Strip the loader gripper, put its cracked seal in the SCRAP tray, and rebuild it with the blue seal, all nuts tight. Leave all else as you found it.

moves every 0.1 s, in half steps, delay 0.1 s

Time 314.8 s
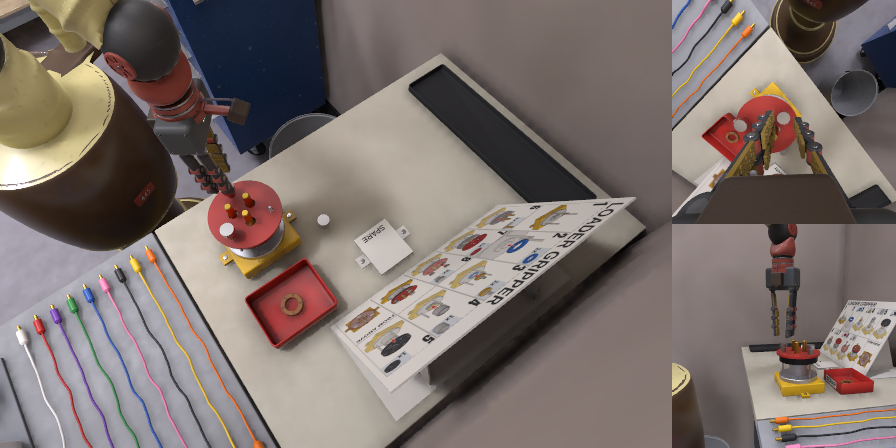C565 R442648346500600500501500600030e367512377

R559506495499402502500
R563514495499392502500
R565518496500386500500
R564518493501384498500
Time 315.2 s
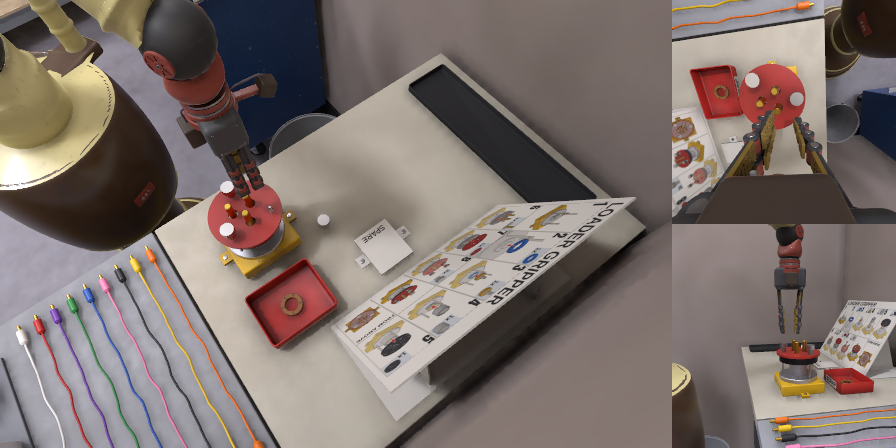C565 R454649345499600500440500580030e377515374

R564520493501386498500
R562524492499386497500
R561530494499386497500
R557534494498386499500
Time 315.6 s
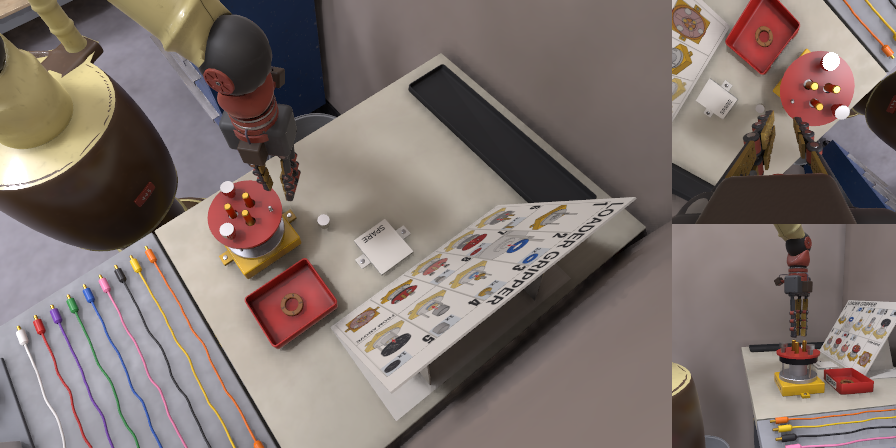C565 R468654343499600500400499510030e389521371

R548544495498386499500
R541552496501384498500
R529560497501384498500
R519562497499388497500
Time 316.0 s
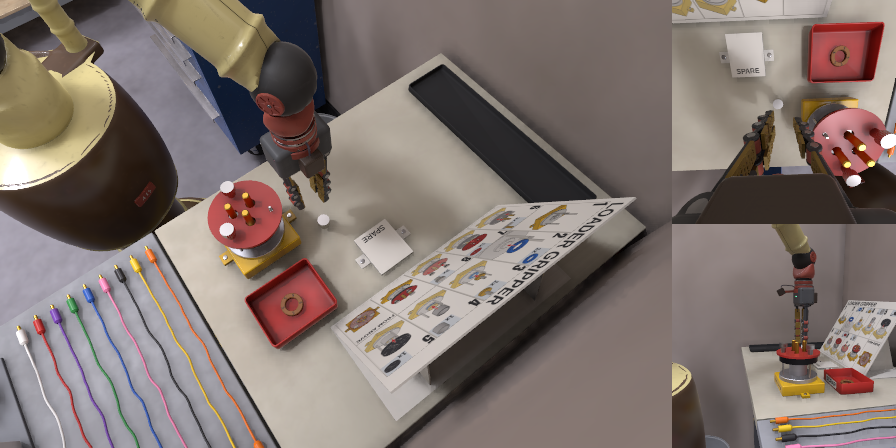C565 R480663342499600500426500433030e401529368

R509560500499398497500
R503548499498416499500
R498526499498450499500
hold
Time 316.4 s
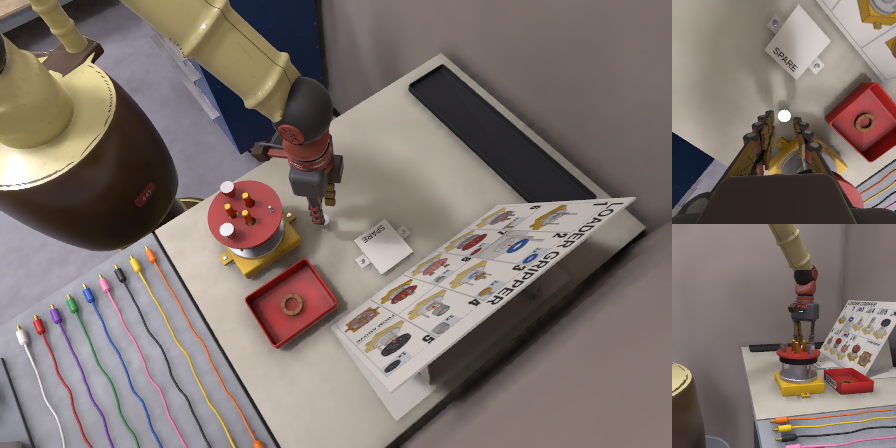C565 R483676342500600500489500401030e408536366

R496496498501496498500
hold
hold
R498516499500502500500
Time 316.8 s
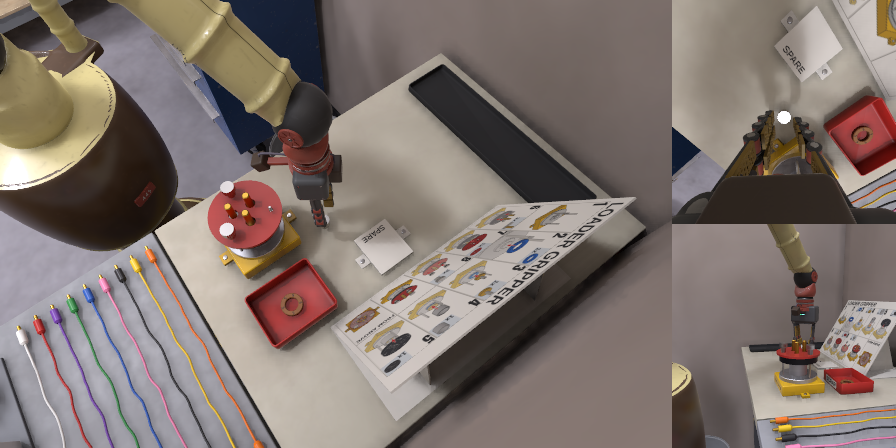C565 R483677342500600500498500400030e408537366

R498534499
R496538498
R498526499
R496520498
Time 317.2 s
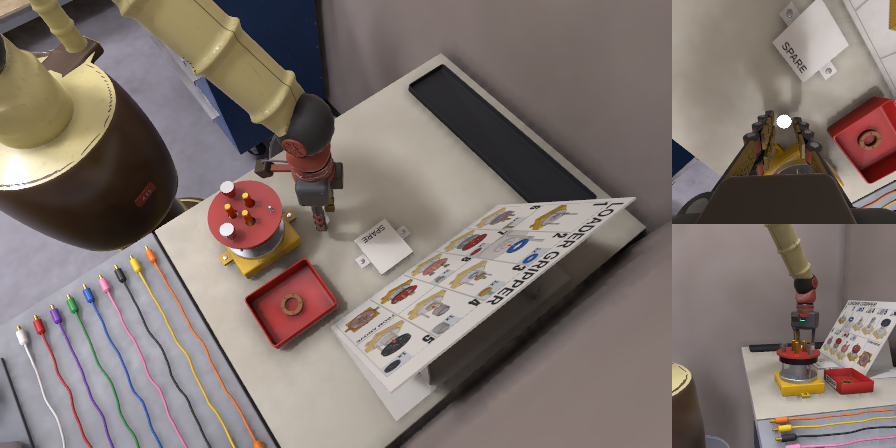C565 R483683342500600500497500400030e411540365

R496516500
R498508499
R498502499
hold
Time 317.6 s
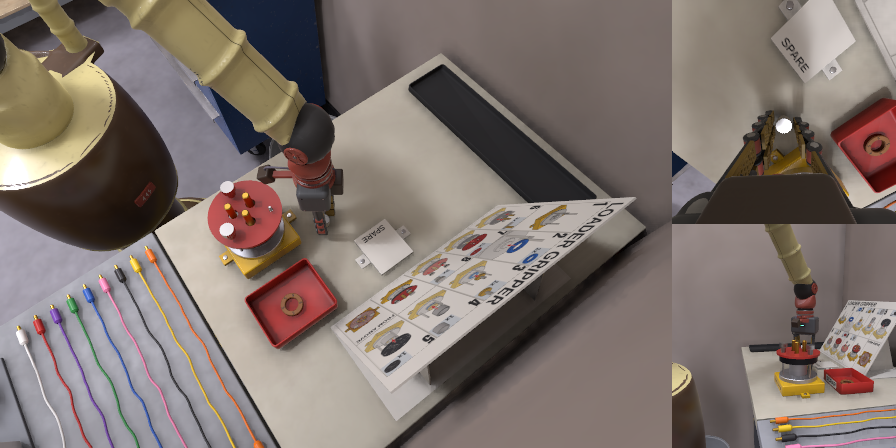C565 R483687342500600500497500400030e413542365

R496496498500500500470
R498496499
hold
hold
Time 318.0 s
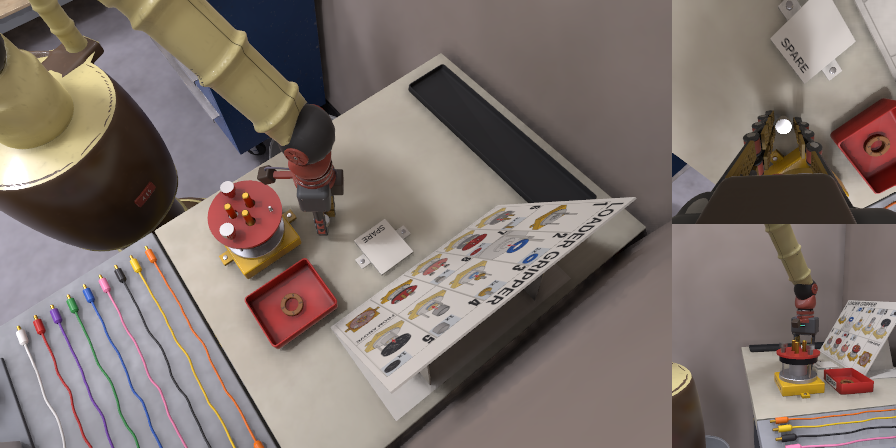C565 R483687342500600500497500400028e413542364

hold
hold
hold
hold
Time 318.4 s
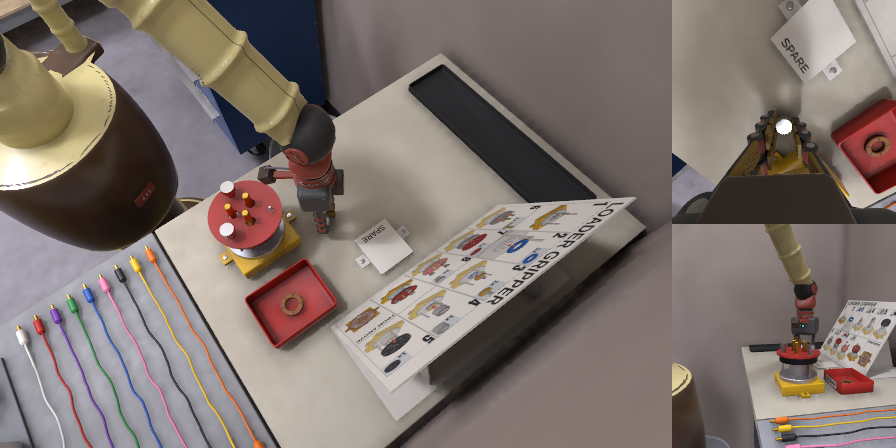C565 R483687342500600500497500400023e413542365

hold
hold
R496476500
R496456500500496500500
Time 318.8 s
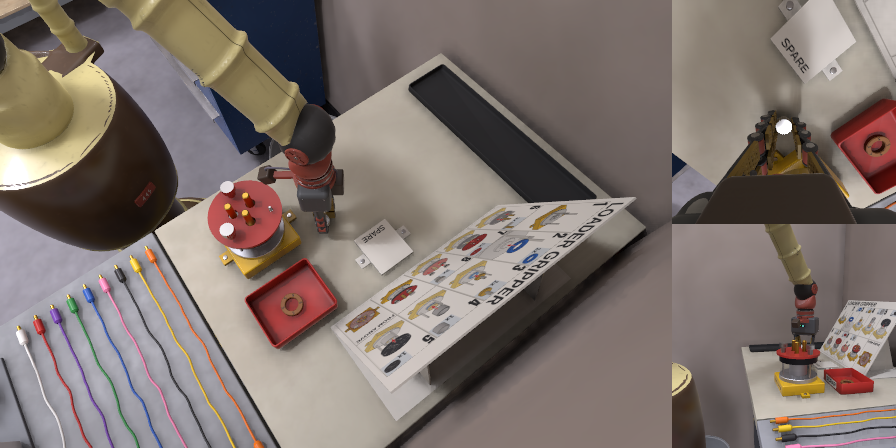C565 R483687342500600500497500400022e413542365

R498444499500472500500
R496448500500444500500
R496442498500416500500
R494434498500400500500
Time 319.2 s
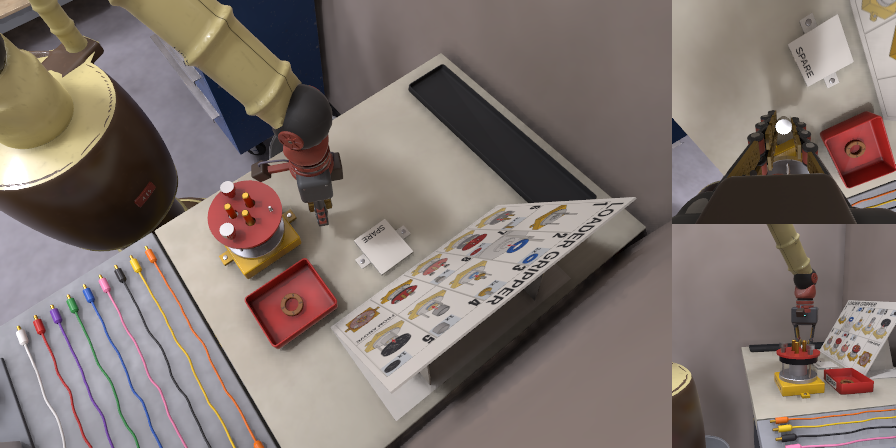C565 R483677342500600500524500403022e409537366

R488430497499394502500
R480432496499392502500
R472436494499392502500
R465442491500392500500
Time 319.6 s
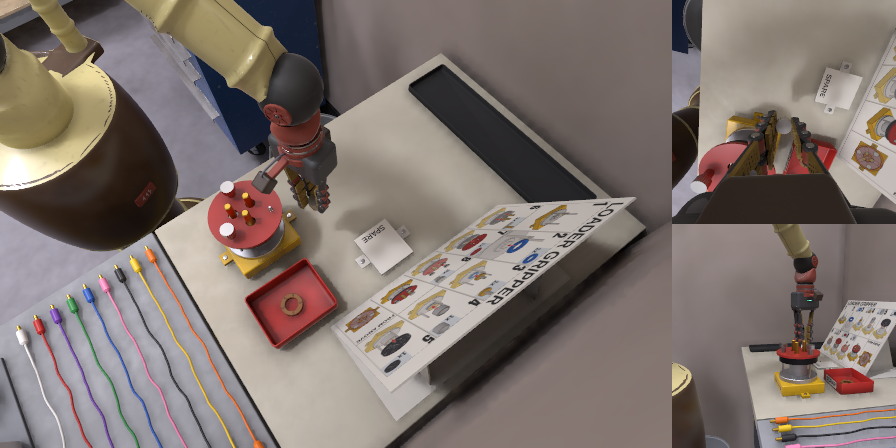C565 R480663341500600500585500447022e402530368

R455450489500392500500
R446456488499390502500
R440464487499390502500
R442470488499394502500
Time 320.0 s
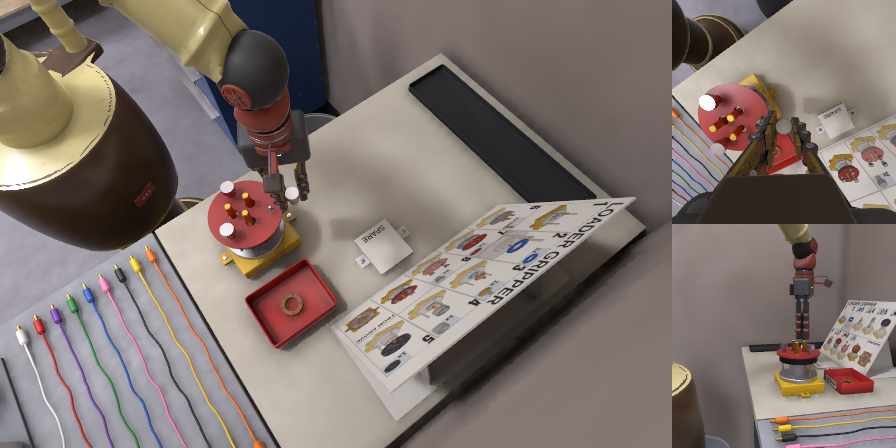C565 R471654339500600500597500523022e392523369

R448482488499412502500
R460492491499432502500
R478508495499462502500
R493516497500486500500
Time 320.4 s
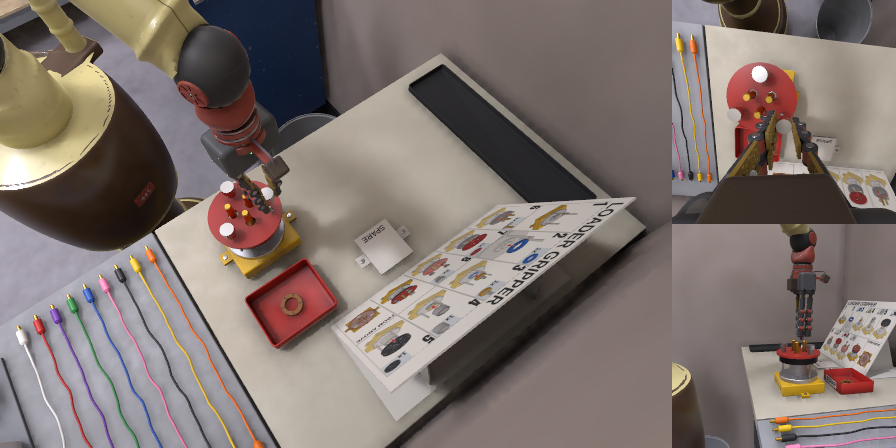C565 R461651338500600500569500573022e384519370

R498520499
R498518499
R496510500
R496502500
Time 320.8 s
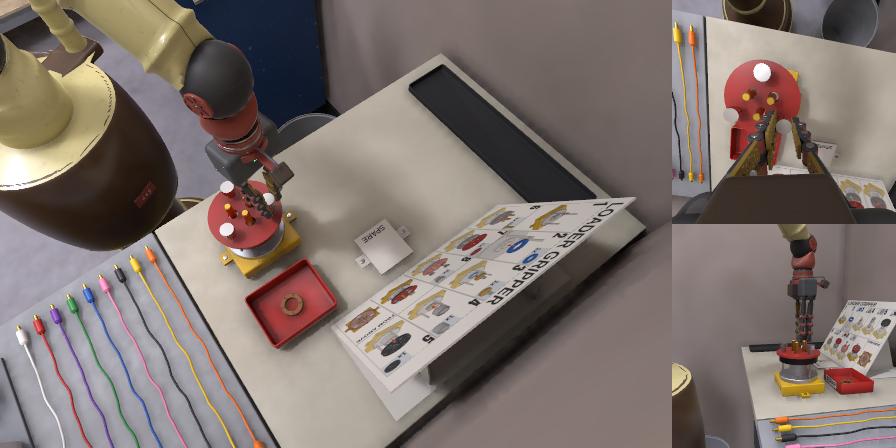C565 R462655337499600500567500574022e386520369

hold
hold
R498506499
R498512499500508500500
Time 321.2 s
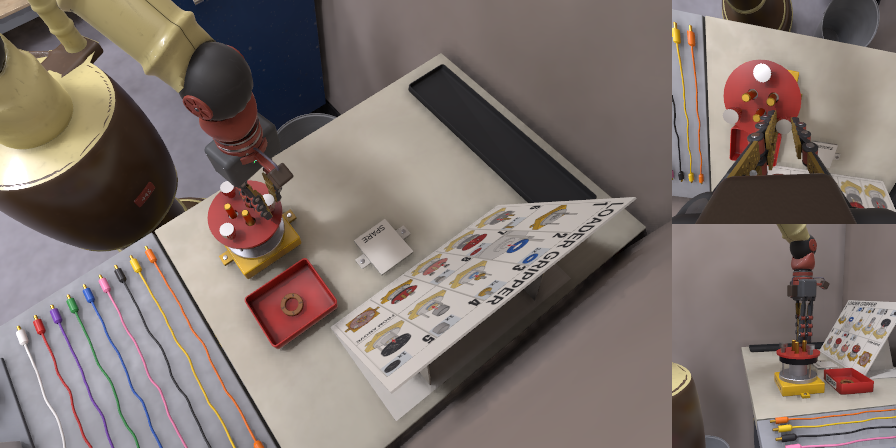C565 R461656337500600500567500574022e386521369

R497510501501548498500
R497502501501592498500
R497502501501616498500
R497502501501622498500
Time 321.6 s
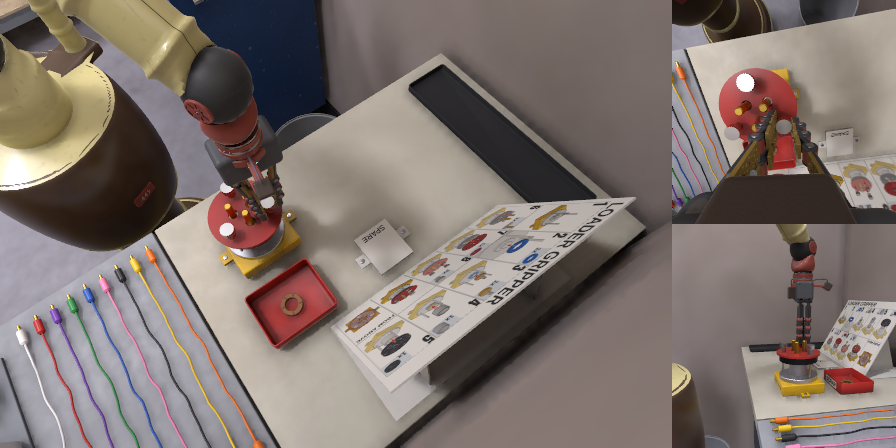C565 R461658337500600500592500539022e387521369

R497502501501622498500
R497502501501622498500
R497502501501622498500
R499502502501622498500
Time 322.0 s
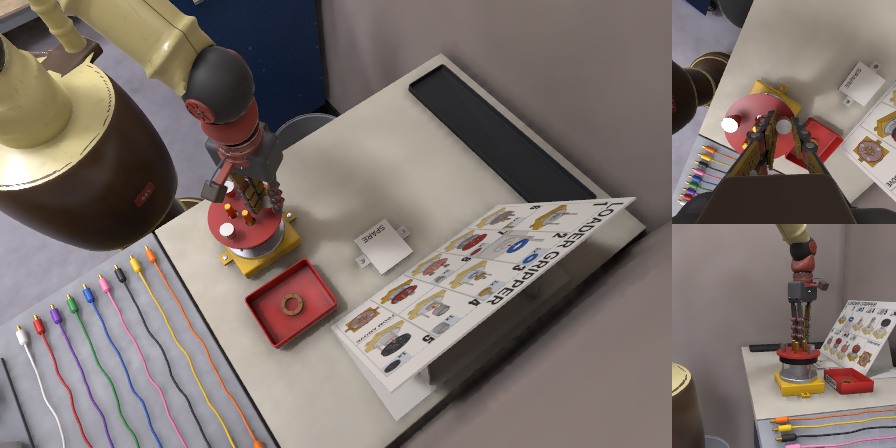C565 R461658337499600500589500455022e387521369

R499502502501622498500
R499502502502622496500
R499502502502622496500
R499502502501622498500
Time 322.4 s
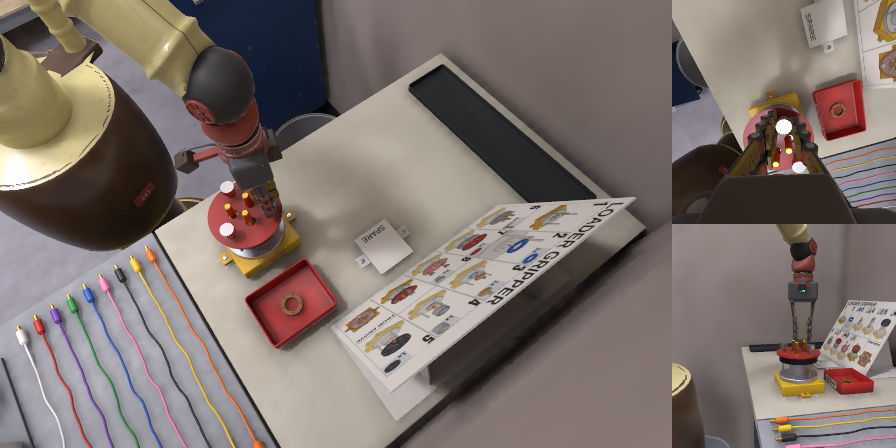C565 R461658337499600500523500403022e387521368

R499502502501622498500
R499502502501620498500
R499502502501620498500
R499502502499622497500
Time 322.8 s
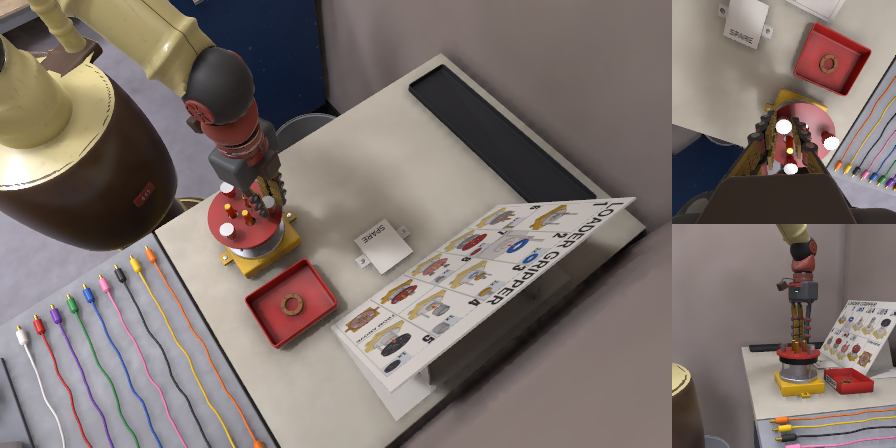C565 R461658337499600500441500419022e387521368

R499502502499622497500
R499502502501622498500
R499502502501622498500
R499502502502622496500
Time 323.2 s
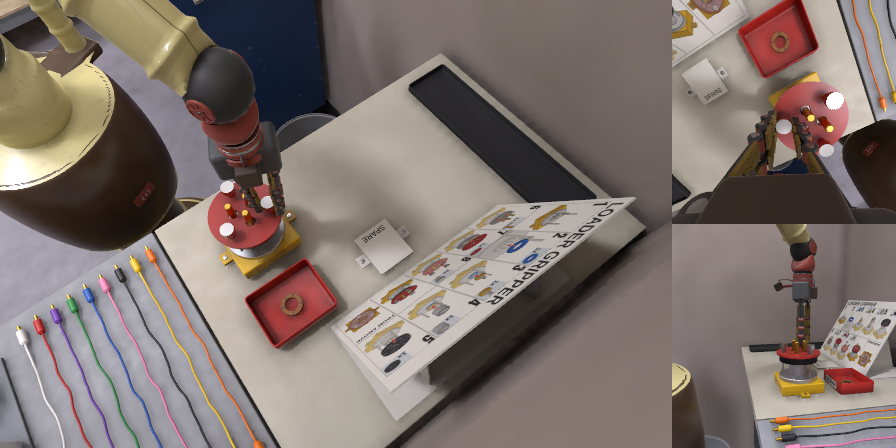C565 R461658337499600500400499493022e387522368

R499502502500622496500
R499502502499622497500
R499502502501622498500
R499502502501622498500
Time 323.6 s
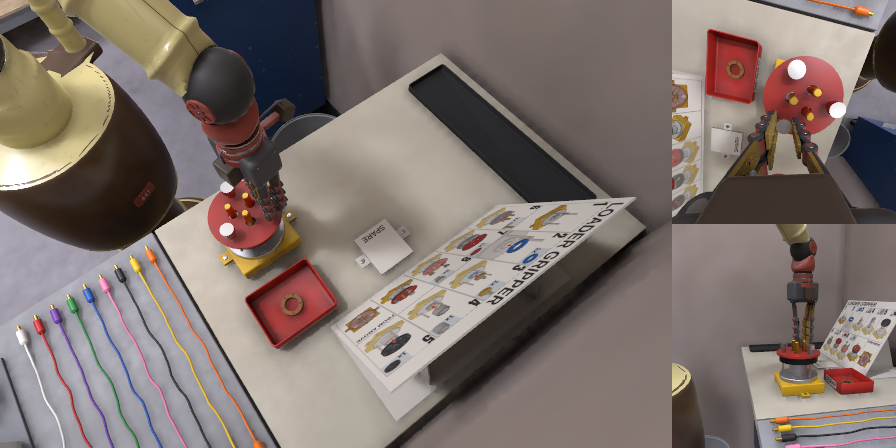C565 R461658337499600500430499572022e387522368

R499502502499622497500
R497502501499614497500
R497502501499574497500
hold
